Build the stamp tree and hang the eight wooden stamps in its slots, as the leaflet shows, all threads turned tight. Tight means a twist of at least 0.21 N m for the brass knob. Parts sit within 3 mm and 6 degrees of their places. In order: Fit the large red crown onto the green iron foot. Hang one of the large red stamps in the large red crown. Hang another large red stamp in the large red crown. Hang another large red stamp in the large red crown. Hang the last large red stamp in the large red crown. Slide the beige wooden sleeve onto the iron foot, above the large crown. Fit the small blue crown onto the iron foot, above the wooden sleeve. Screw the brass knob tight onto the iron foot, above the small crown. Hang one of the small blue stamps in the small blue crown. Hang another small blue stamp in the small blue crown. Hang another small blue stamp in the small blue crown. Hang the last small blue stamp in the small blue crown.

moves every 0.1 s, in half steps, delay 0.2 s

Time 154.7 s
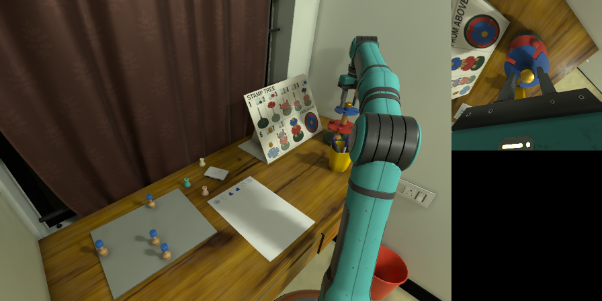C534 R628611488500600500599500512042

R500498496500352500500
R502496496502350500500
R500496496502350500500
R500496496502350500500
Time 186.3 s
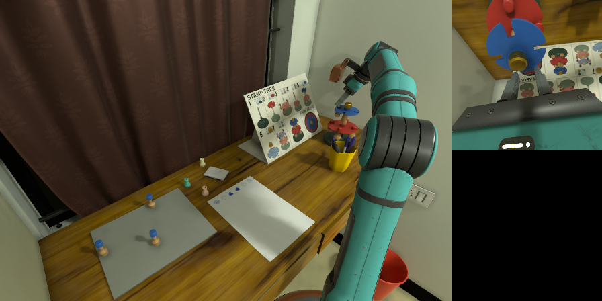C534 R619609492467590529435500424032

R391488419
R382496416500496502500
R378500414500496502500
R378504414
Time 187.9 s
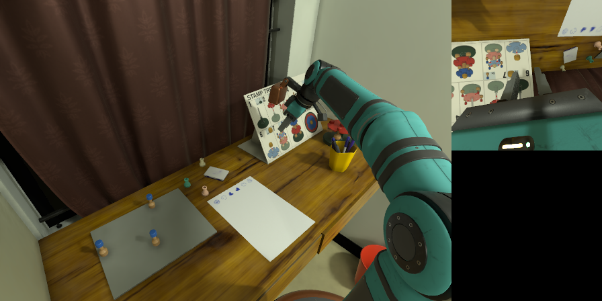C534 R547612443463589529439501421032

R380510412
R380510412
R380510412500498502500
R380512412500496502500
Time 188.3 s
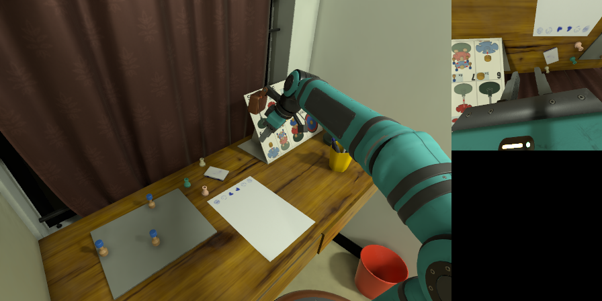C534 R527614430462588529440500420032

R378512412502496504500
R378512412
R378512410500496504500
R378510412
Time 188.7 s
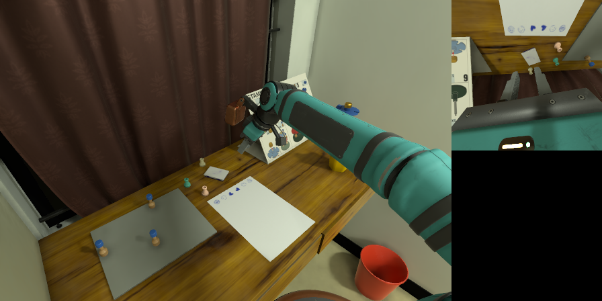C534 R508616416461588529442501419032

R378512412500496504500
R380512412
R380512412
R380512412500496502500
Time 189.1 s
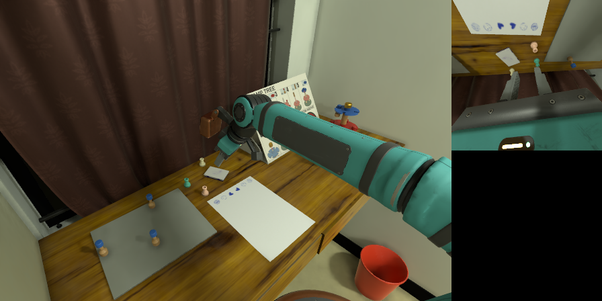C534 R489619403460587528443501418032

R378512412500496504500
R378512412
R376512412500496504500
R376514412
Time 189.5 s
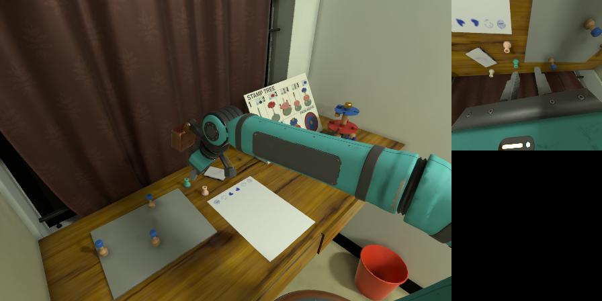C534 R470621390459587529444501417032

R376514412
R378514412500496502500
R378514412
R378516412500496504500
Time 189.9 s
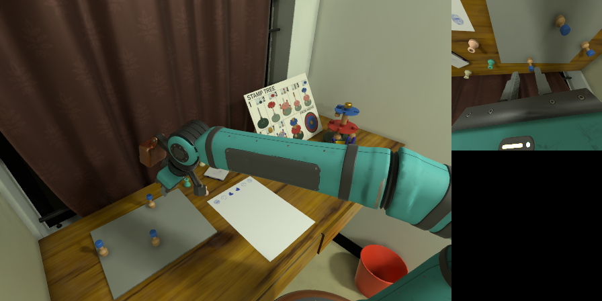C534 R450624376458586528445501417032

R376516412
R376518412
R378522414500498502500
R383528420500496502500
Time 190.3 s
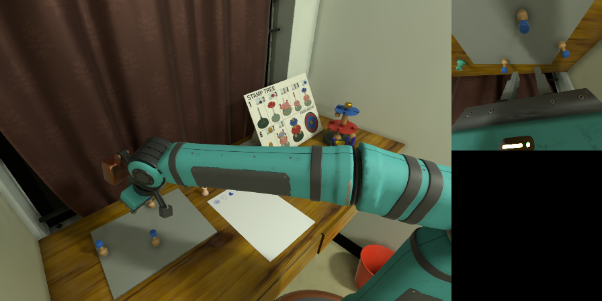C534 R431626363457586528446501416032

R393536429
R415538443
R441536463
R466528481
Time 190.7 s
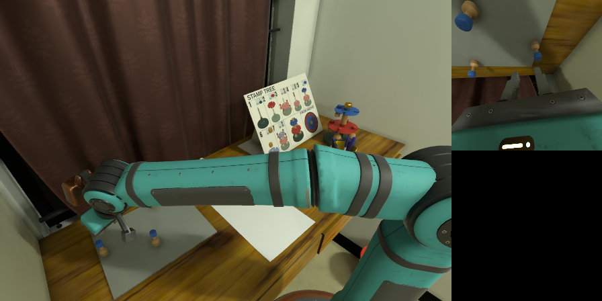C534 R411632350456585528447501415032

hold
hold
hold
R502500500
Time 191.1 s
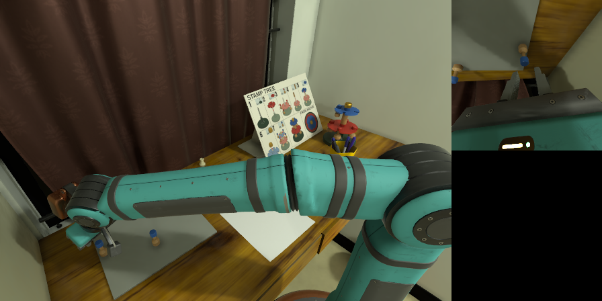C534 R407636348456585528448501415032

hold
R502498500
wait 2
R504496502
R504496504
hold
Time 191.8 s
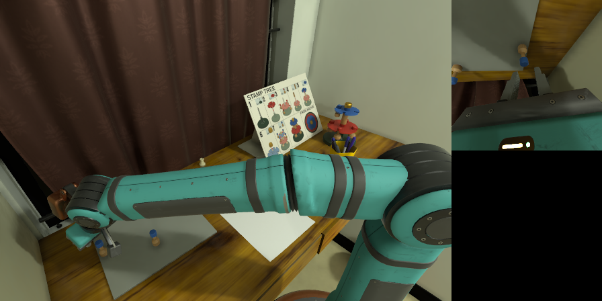C534 R407636347456585528448500415032

hold
hold
R502506500
R500516502
R498528502
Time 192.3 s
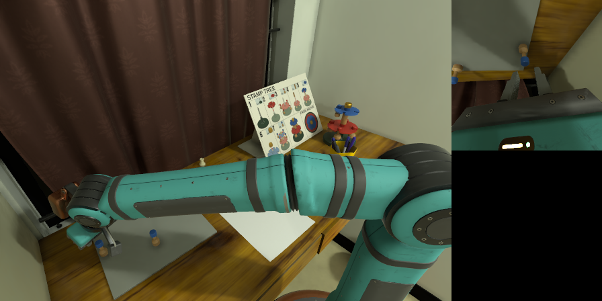C534 R407636348456585528448500415032

R496534504
R496530502
R498524502
R500514502
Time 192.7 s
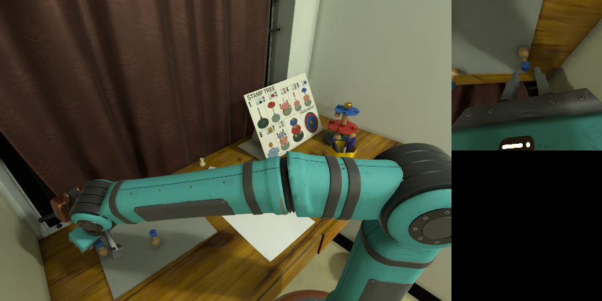C534 R406641348456585528448500415032

hold
hold
hold
R502498500500500500468
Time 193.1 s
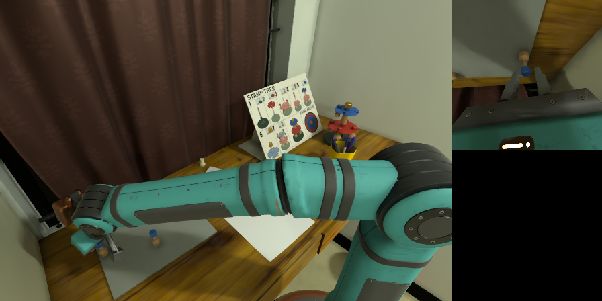C534 R406643349456585528448500415032

hold
hold
hold
hold
hold
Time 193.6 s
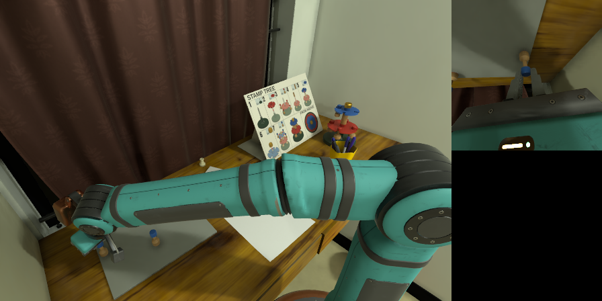C534 R406643349456585528448500415017

R504484500
R508472501
R523456510
R544448522
R574444540500502502500
R601442555
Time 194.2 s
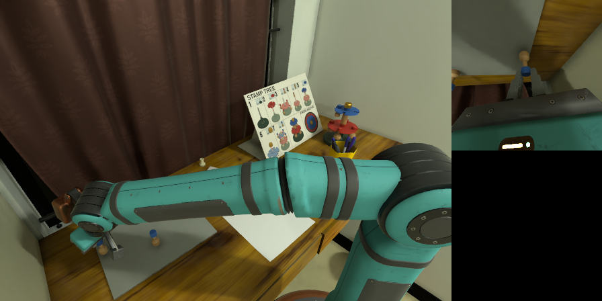C534 R407640349456585528448500415017

R620448566500504500500
R631452571
R633458571500506498500
R635462571
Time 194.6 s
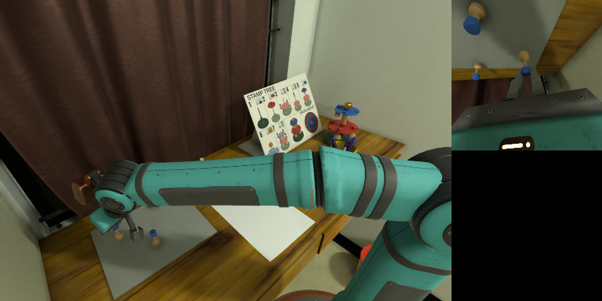C534 R422631358455585528447500415017

R635464571502506500500
R635464573
R635466573502504500500
R635468573500504498500
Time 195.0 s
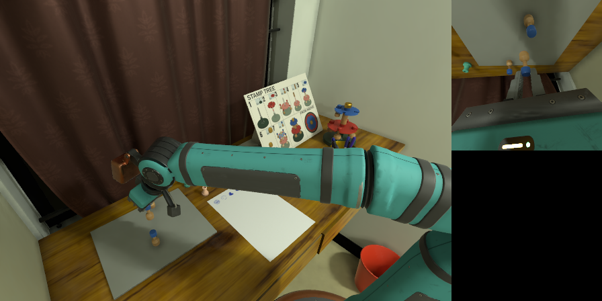C534 R441626367456585528445500416017

R637468572500506498500
R635470573
R637470572502506498500
R637470572
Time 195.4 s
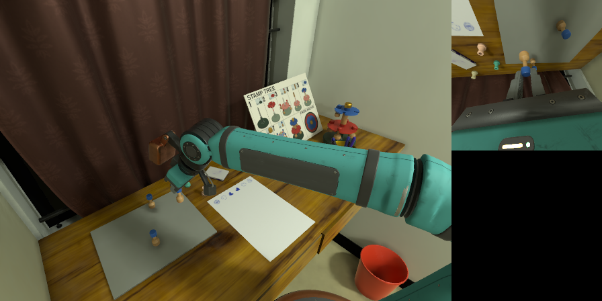C534 R464620380457585529443499418017

R637470572502506498500
R637470572
R635472573500506498500
R637474572
